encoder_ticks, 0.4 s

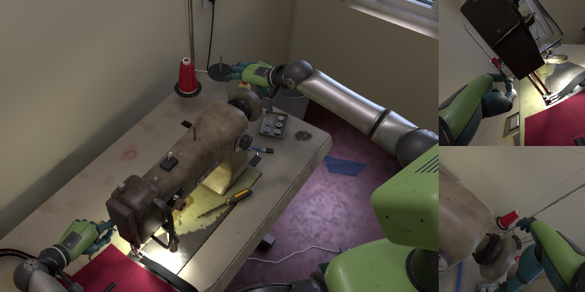R joints 73 0 -64 45 52 -43 -4, 775 77 1000, 31 3 -95, 70 67 25, 96, tips 15 -26 114, 21 121 115, 4 121 116, -12 122 112, -28 118 91. L joints 5 39 26 61 101 -80 -89, 478 514 830, 38 -37 -85, -62 57 -53, 0, tips 33 -78 95, 30 -110 122, 6 -40 64, -10 -37 59, -22 -37 54. Camera -173 336 1908, 64 -12 -76, -18 -98 1
2874,2048,1323,2558,2639,1561,2000,96,15,-26,114,21,121,115,4,121,116,-12,122,112,-28,118,91,2110,2490,2344,2744,3193,1138,1036,0,33,-78,95,30,-110,122,6,-40,64,-10,-37,59,-22,-37,54

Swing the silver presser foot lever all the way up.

2874,2049,1323,2558,2639,1561,2000,96,15,-28,114,21,121,115,4,121,116,-12,122,112,-28,119,90,2123,2465,2385,2713,3222,1162,1012,0,33,-78,94,29,-111,121,6,-40,64,-9,-37,59,-22,-37,55
